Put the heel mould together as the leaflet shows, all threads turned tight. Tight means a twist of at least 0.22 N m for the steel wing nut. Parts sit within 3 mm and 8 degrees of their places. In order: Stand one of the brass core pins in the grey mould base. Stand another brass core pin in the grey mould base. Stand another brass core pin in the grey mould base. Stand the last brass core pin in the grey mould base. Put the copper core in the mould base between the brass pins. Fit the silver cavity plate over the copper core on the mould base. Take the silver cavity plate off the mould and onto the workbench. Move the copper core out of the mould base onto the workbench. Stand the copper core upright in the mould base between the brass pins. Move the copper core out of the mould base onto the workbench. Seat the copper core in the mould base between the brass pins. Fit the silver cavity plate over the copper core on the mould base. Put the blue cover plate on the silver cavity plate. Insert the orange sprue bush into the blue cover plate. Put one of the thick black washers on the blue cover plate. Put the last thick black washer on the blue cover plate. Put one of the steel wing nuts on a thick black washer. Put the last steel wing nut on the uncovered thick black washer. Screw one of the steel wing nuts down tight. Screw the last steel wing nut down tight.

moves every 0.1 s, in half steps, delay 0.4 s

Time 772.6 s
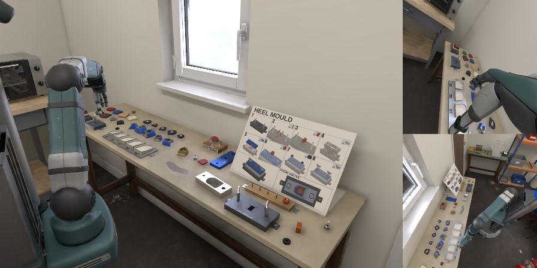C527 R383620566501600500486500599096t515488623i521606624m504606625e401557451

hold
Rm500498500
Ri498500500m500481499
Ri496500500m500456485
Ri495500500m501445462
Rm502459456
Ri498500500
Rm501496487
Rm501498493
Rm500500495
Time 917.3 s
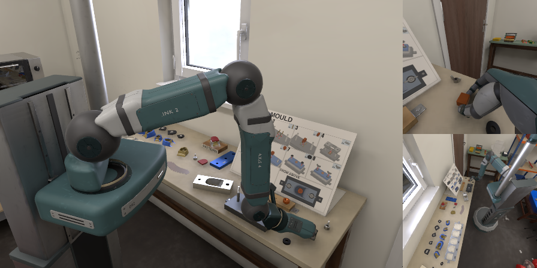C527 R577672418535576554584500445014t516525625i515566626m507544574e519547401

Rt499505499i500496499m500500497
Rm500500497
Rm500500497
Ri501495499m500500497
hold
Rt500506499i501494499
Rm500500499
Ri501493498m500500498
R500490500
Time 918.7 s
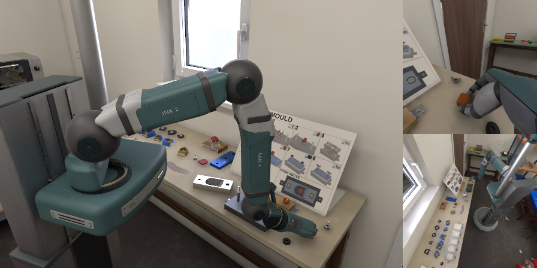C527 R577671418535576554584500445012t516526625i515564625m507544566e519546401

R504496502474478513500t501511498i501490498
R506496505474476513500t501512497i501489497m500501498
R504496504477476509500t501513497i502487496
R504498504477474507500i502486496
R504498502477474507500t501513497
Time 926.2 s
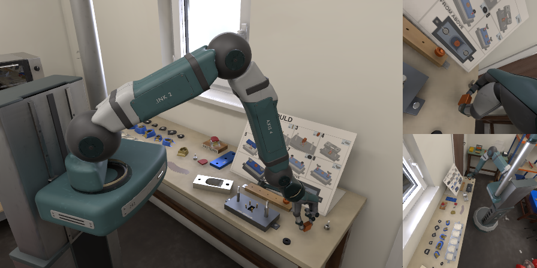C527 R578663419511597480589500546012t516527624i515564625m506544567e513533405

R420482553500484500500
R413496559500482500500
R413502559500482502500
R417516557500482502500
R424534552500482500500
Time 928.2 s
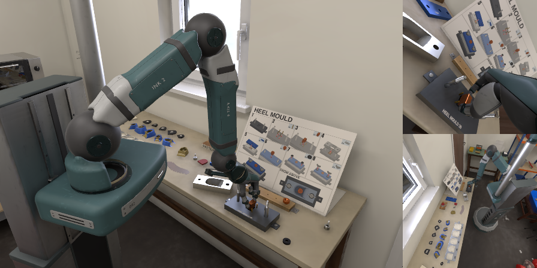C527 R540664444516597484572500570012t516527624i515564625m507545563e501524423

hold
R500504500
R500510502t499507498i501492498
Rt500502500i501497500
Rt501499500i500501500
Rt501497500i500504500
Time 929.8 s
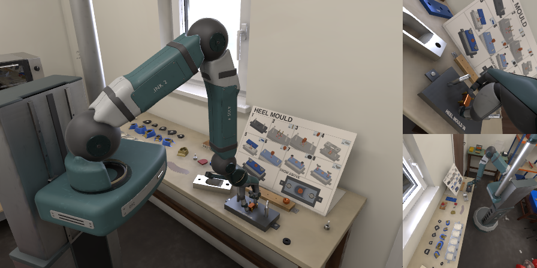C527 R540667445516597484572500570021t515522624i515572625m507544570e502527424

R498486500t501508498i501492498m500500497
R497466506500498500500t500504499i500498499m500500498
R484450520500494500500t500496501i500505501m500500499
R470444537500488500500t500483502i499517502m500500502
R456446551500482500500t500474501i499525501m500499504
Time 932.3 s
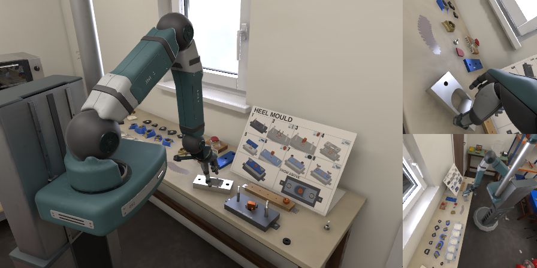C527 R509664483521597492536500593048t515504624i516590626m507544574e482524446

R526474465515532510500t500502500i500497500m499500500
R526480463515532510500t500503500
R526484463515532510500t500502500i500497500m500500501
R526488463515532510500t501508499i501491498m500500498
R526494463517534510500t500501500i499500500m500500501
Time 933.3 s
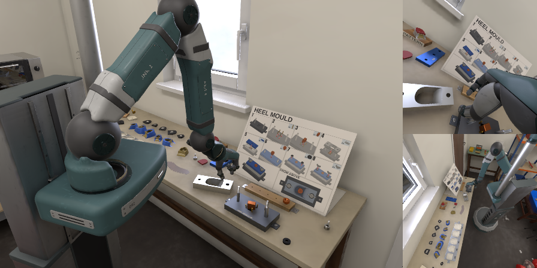C527 R522649465502599515585491551015t516525624i516567625m506543573e486513430

R525502460517532506500
R524502462519532506500
R524502462519532506500
R523504460519530506500
R522516462519530506500
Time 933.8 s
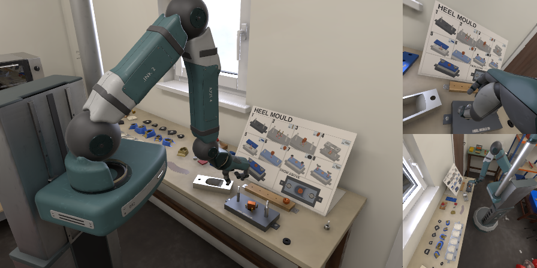C527 R528649456501595531597492521021t515522624i515572625m506543574e491514424

R522530464517528506500
R515544474512520503500
R508548485506510501500
R503532492502504500500
hold
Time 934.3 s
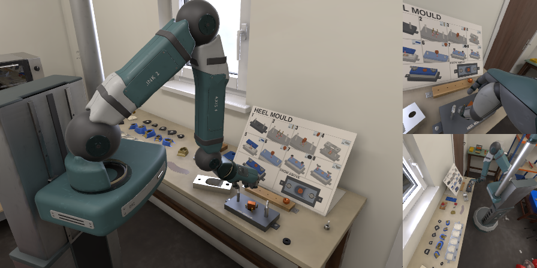C527 R534650447507588547599497490021t515522624i515572625m506543574e498518420

hold
hold
R504502498510508497500
R506506497519514494500
R508508497523516493500
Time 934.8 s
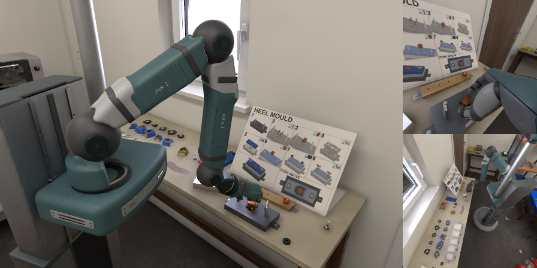C527 R537659443510585552598500480021t515522624i515572625m506543574e505528420

R508506497523516493500
R506510497519512496500
R504516496512508497500
R502518496506504497500
R502518498
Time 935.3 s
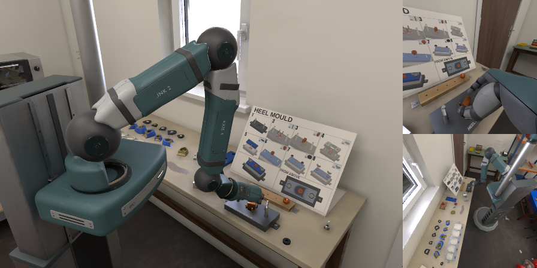C527 R538660443518578560596499472021t515522624i515572625m506543574e508533421

R500512500
hold
hold
Rt500504500i500496500
hold
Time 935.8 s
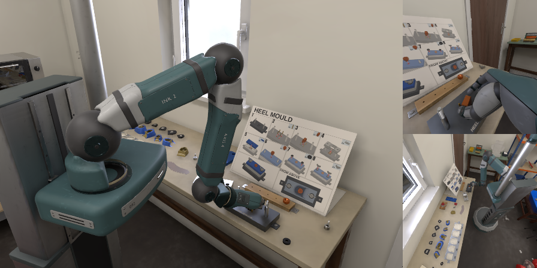C527 R540663443525571566594500465021t515522624i515572625m506543574e512541421

Rt500504500i500496500
Rt500504500i500496500
Ri500496500
Rt500503500i500496500
Rt500501500i500498500
Rt500504499i501495499m500500498
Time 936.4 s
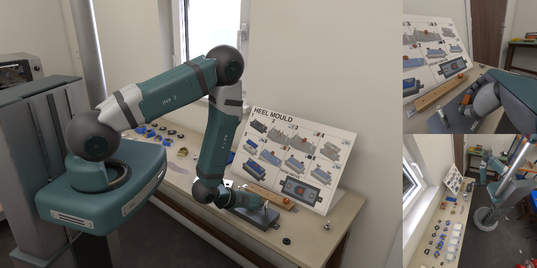C527 R539664443525571566594500465015t515526624i515569625m506543574e512542421

Rt500508498i501492498m500500497
Rm500500497
Rt501509498i501491498m500500497
Rm500500497
Rm500500497
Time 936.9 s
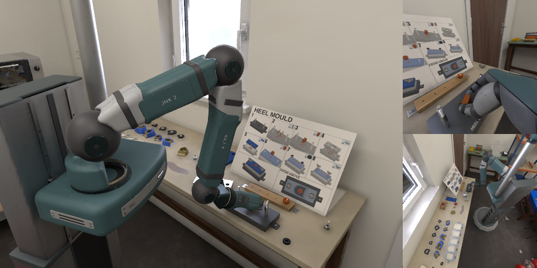C527 R539664443525571566594500465012t516527624i515567626m506543574e512542421

Rm500500497
hold
R500498500m500500497
R500494500
R500490500m500500497
R500486500
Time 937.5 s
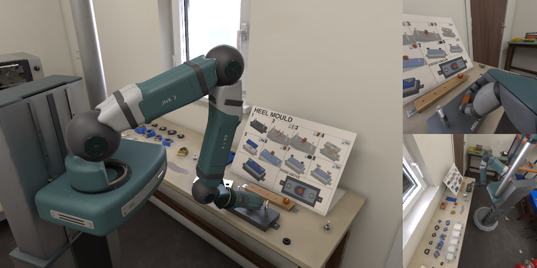C527 R539664443525571566594500465011t515528624i516566625m506544568e512542421

R500484500
R500480500m500501499
R500480498
R500486498
R500494500
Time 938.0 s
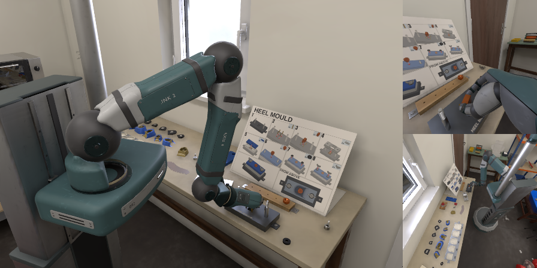C527 R540662443525571566594500465011t515528624i516566625m506544564e511540421

hold
hold
R502474498
R509448495500502500500
R528438481500508500500
R552442468500512502500
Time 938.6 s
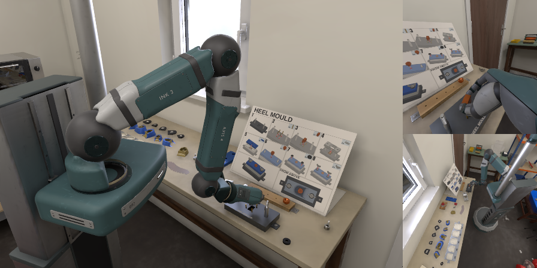C527 R540658443525571566594500465012t515528624i516566625m506545563e509536420

R571462456500516500500
R580488447500518500500
R585510445500518500500
R582524447500516500500
R572546450500514500500
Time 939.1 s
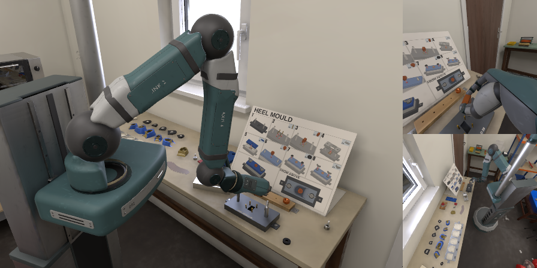C527 R544648440527571565592500462012t515528624i516566625m506545563e504523414

R561564455500512498500
R550574463500508498500
R540572470498506500500
R525556479500504500500
R514536485500504500500
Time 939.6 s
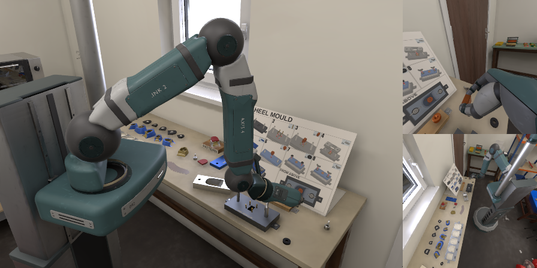C527 R568650426537571560585501447012t515528624i516566625m506545563e510528405

R505524491
R500520496
R500512498
hold
hold
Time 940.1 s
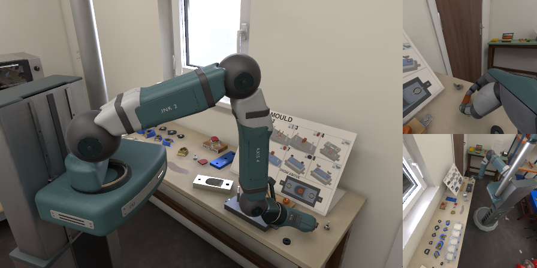C527 R577666420541571558582500442012t515528624i516566625m506545563e518544402

hold
Rt501507498i500493498
Rt501505499i500495499
R500502500m500500501
R500504500498498502500t501504499i501496499m500500502
R500502502489492507500i501497499m500500503
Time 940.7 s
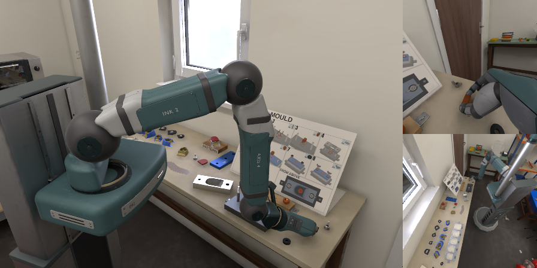C527 R578669419541571557581500442012t515528624i516566625m506545563e519547402

R502500502480486514500t500503499i500497499m500500503
R504498502474482515500m500499503
R506498505474478515500
R504498504474478513500t499503500m500500502
R504496502475476511500m500500502
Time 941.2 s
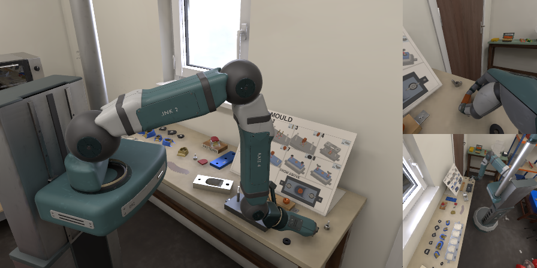C527 R578670419539572557582500443012t516528624i515566625m506544564e519546402

R504498502475476511500
R504498504477474509500i501497500
R504498504477474507500
R504498504477474505500t499502499
R502498504477472504500m500500501
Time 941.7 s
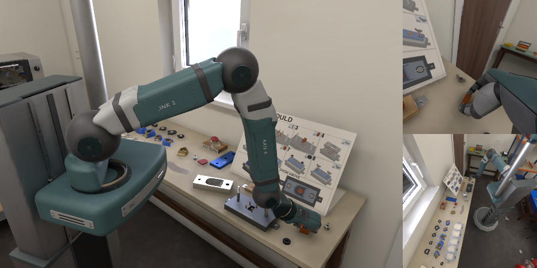C527 R578670419518589541592499462012t517527624i515566625m506544568e516540402

R502498504477472504500
R502500504478472502500
R502500504478470500500
R501500506480470500500
R499500506480472500500
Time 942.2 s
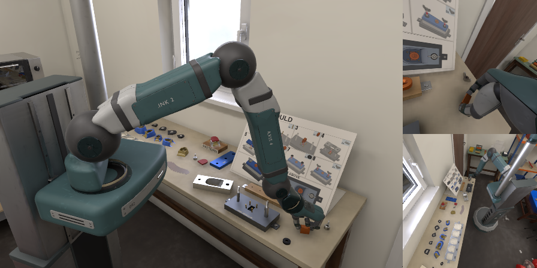C527 R578670420503597523599500486012t516527624i516566626m506543569e515537403

R500500504480470498500
R500500504480470496500
R498500504481472494500
R498500504481472494500
R498500504481470492500
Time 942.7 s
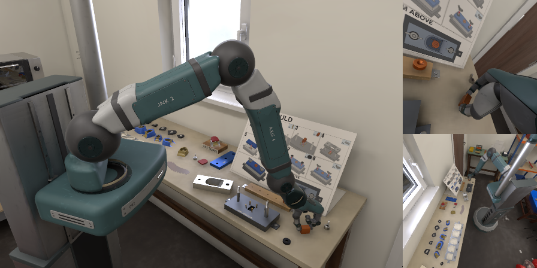C527 R579670420499600503599500514012t515527624i516566626m506543570e515537404

R498500504481470490500
R496500504481472490500
R496500504485476492500
R498500502494492497500
R502500500506508503500
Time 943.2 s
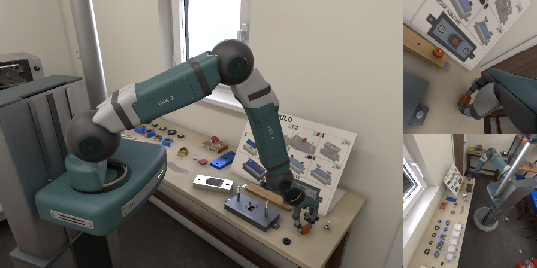C527 R578670420507598484591500541012t515527624i516566626m506543570e514537406

R502500498509514505500
R502500498509512505500
R500500498506508503500
hold
hold
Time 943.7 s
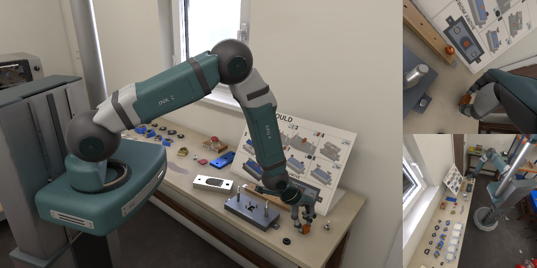C527 R578670421514596477585500552012t515527624i516566626m506543570e514537407

hold
Rt501501500i500499500
Rt500501500i500499500
Rt500498500i500502500
Rt500496500i500504500
Rt500495500i500505500
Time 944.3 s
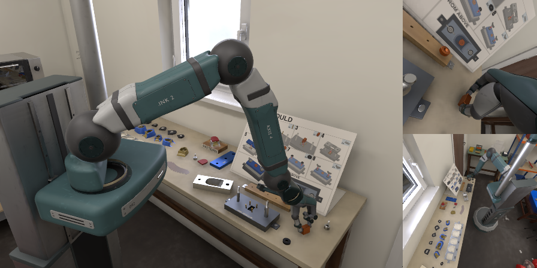C527 R578670420511597481588500547012t515527624i516566626m506543570e514537407

Rt500497500i500505500m500500501
Rt500498500i500502500m500500502
Rm500500503
Rm500500503
hold
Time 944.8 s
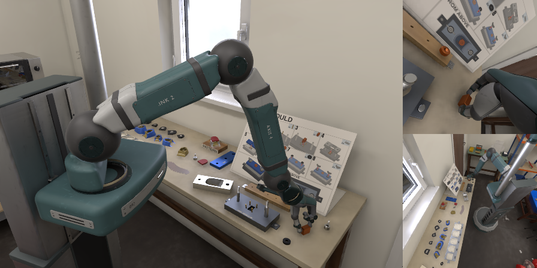C527 R578670420511597481588500547018t515524624i516570626m506543570e514537407

hold
R502498496504504502500
R503498494506510503500t500504500i499493499
R503498494
Rt500504500
Rt500504500i500495500
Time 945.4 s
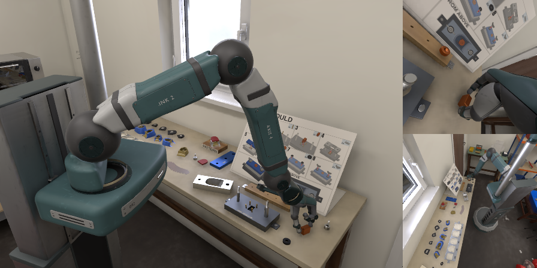C527 R578670420510598481588500547021t515522624i516572626m506543574e514537407

hold
Rt500499500i500499500
Rt500501499i500499499m500500499
Rt500504499i500497499m500500498
hold
Rm500500498
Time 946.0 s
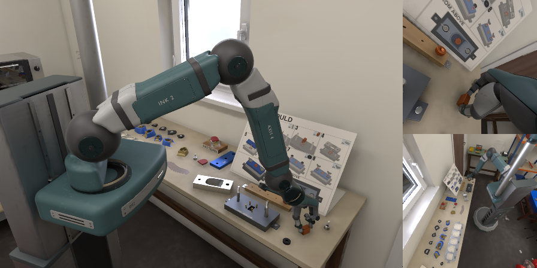C527 R579669420509598483590500543013t515526624i515566626m506543574e514537406

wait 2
R500502500m500500499
R500504500500498500500
R498502502492490497500
R498502502487480494500
R498502502485478492500
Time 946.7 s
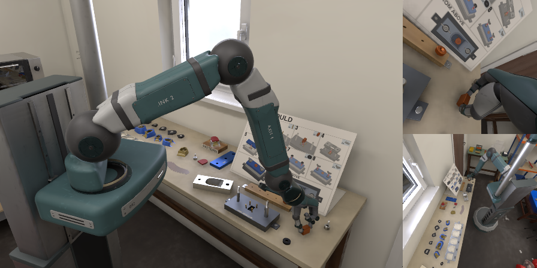C527 R579669419509598483590500543013t515526624i515565625m507543571e514537406

R498502502487480490500
R498502502498496498500
R500500500508512505500
R502500498508512505500
hold
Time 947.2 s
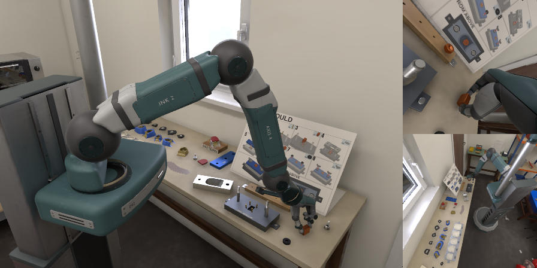C527 R579670420516595475584500555012t515527624i515565625m507543570e514537407

hold
Rt502504500i501495499
R500496500t502508499i501491498m500500498
R498478500t502510498i501490498m500500497
R496456502500500500500m500500497
R489432507500498500500m500500497
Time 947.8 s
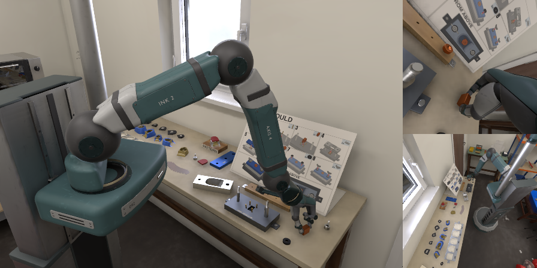C527 R578670420514596477586500551012t514527624i515565625m507543570e514537407

R483414512m500500497
R466414520500494502500m500500497
R448426530500490502500
R431454543500488500500m500501498
R420480551500484500500
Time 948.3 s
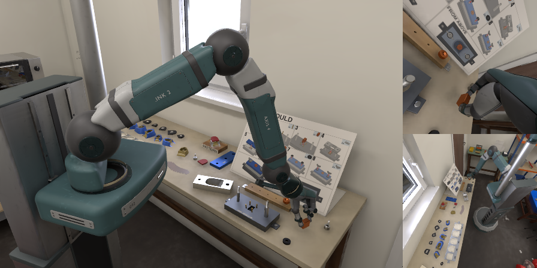C527 R577661420514596478585500552012t516527624i515564626m507544567e510529406

R413496557500482500500
R413504557500482502500
R418518553500482502500
R426534548500484500500
R446556536500488500500
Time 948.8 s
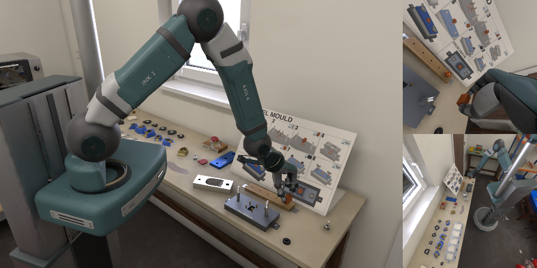C527 R564645428516596479581500559012t516527624i515564626m507544564e497513409

R467570522500492502500
R483564512
R493546507
R498524504
hold
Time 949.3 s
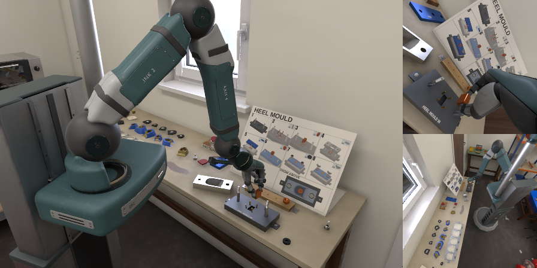C527 R542652442519596481570500572012t516527624i515564626m507545563e495515419

hold
hold
hold
R498504500
R498510500
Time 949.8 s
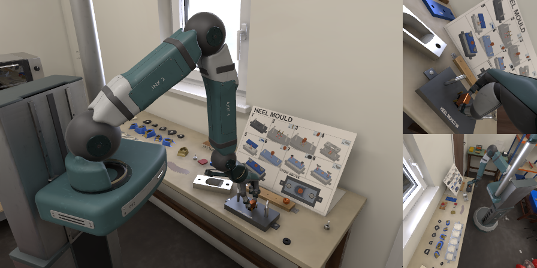C527 R540663444519597482568500573012t516527624i515564626m507545563e500524423

R500512500
R500510500
hold
R500500500500500498500
hold
Rt500509498i502490497
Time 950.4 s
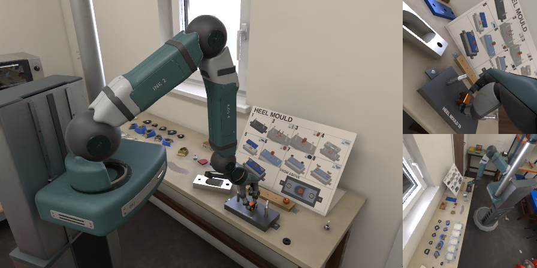C527 R540665444519597482568501573012t516527624i515564626m507545563e501525424

R500500500
R500504500
R500508500t500507498i501493498
R500506500t500502500i500498500
Rt500499500i500501500
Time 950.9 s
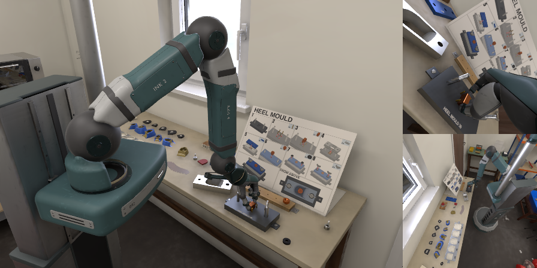C527 R540665444519596482568500573012t516527624i515564625m507545563e502526424

Rt500497500i500504500
Rt500495500i500505500
Rt500487500i500515500m500499505
Rt500486499i500516499m500500506
Rt500491500i500514499m500500506
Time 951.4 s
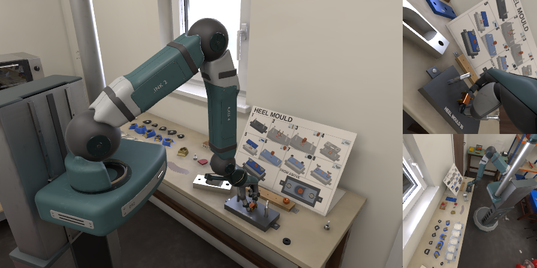C527 R540666444519596482568500573014t515526625i515565626m507545563e502527424

Rt500499500i500504500m499500506
Rt500503500i500497500m499499505
hold
Rt500502500m500500502
Ri500498500
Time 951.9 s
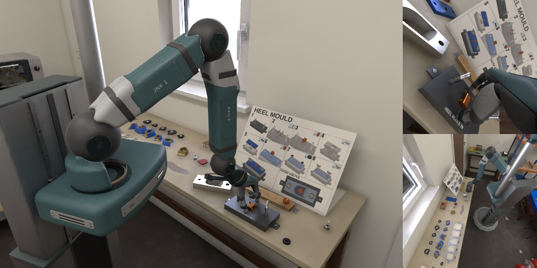C527 R540666444519596482568500573036t515512624i515582625m507544569e502527424

hold
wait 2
R500488500t500494500i500506500
R500476500
R498470500
R500472500t500498500
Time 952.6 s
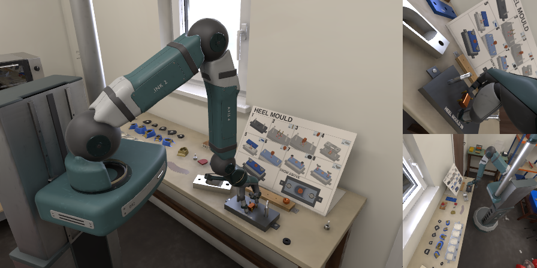C527 R540666444519596482568500573031t515515624i515578625m506543574e502527424

R500484500
hold
hold
R486500517500496500500t500495500i500506500
R472500535500490500500t500491500i500509500
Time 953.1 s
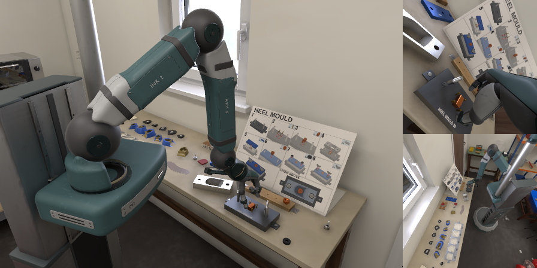C527 R540660444520596482568500573039t515509624i515584625m506543574e499522423

R458502552500484500500
R448504565500480502500
R442502572500478502500
R439502576502478500500
R439502576502478500500
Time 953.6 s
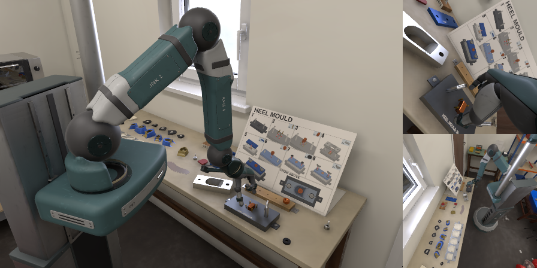C527 R537660448520597483565500576046t515505624i515589625m506543574e498522425

R439506574502478502500
R440510572500478502500
R444514570500480502500
R454512555502484502500
R467508539502490500500
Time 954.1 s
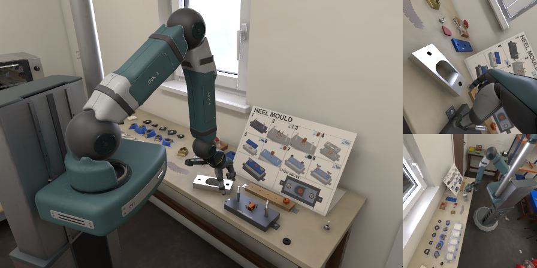C527 R521661468523597488547500588052t515500624i515593625m506543574e489522437

R482506520502494500500
R491502507
hold
hold
R500512502t500504500i500497500
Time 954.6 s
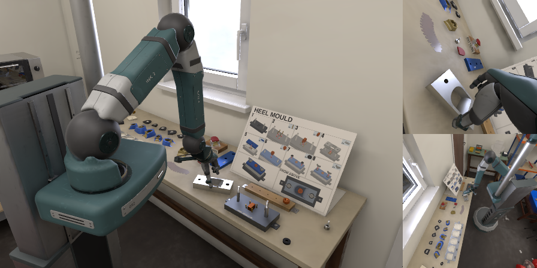C527 R510664482523597491534500594052t515500624i515593625m506543574e482525447

R500524502i500493501
R500528500i500497500
R500526498
R500516498
hold
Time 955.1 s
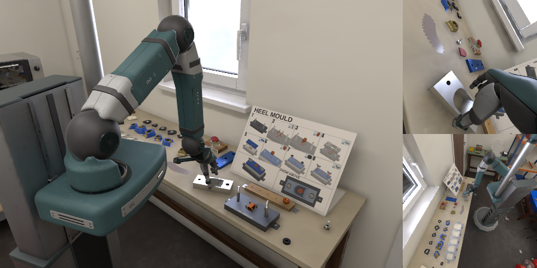C527 R509666483523597492533500594050t515502624i515591625m506543574e482526448

hold
Rt500505500i500493500
hold
Rt500505500i500494500
Rt500504500i500494500
Rt500504500i500499500
